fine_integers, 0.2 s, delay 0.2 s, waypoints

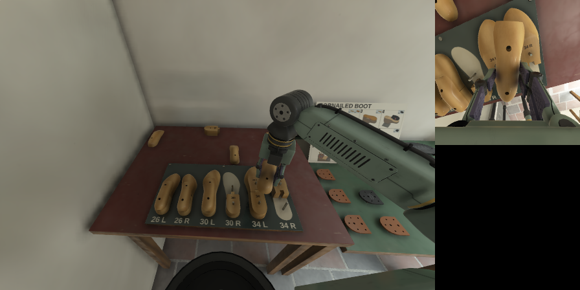R 557 -152 950, 0 -1 -100, -34 -94 1, 45. Base. Camera 240 4 1352, 76 3 -65, 4 -100 0
55658,-15150,95046,30872,-5464,94,4548,0,0,0

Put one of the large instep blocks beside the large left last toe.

51831,-12418,93146,31437,328,-3,3593,43,28,-4
